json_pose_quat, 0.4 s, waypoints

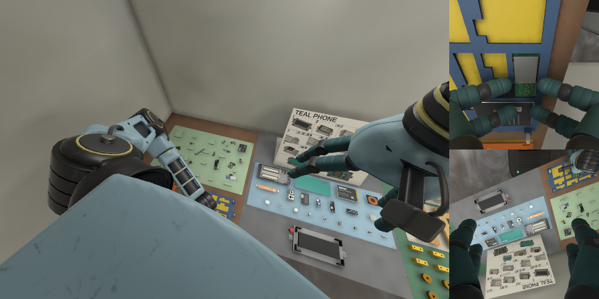R 280 -55 488, 0 0 -100, 0 100 0, 112, tips 19 -66 131, 19 66 131, -19 66 131, -19 -66 131. L 137 201 1, -8 17 -98, -94 -35 2, 25, tips 19 21 108, 19 -20 108, -19 -16 109, -19 15 109. Base. Camera 109 42 718, 43 33 -84, 60 -80 0
{"right": {"position": [0.280, -0.055, 0.488], "rotation": [0.001, 0.000, -1.000, 0.000], "gripper": 0.112, "thumb": [0.019, -0.066, 0.131], "index": [0.019, 0.066, 0.131], "middle": [-0.019, 0.066, 0.131], "ring": [-0.019, -0.066, 0.131]}, "left": {"position": [0.137, 0.201, 0.001], "rotation": [0.047, -0.816, 0.570, 0.083], "gripper": 0.025, "thumb": [0.019, 0.021, 0.108], "index": [0.019, -0.020, 0.108], "middle": [-0.019, -0.016, 0.109], "ring": [-0.019, 0.015, 0.109]}, "base": [0.000, 0.000, 0.000]}

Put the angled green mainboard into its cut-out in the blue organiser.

{"left": {"position": [0.137, 0.202, 0.007], "rotation": [0.048, -0.816, 0.569, 0.084], "gripper": 0.022, "thumb": [0.019, 0.019, 0.107], "index": [0.019, -0.016, 0.106], "middle": [-0.019, -0.013, 0.106], "ring": [-0.019, 0.013, 0.106]}, "base": [-0.001, 0.001, 0.000]}
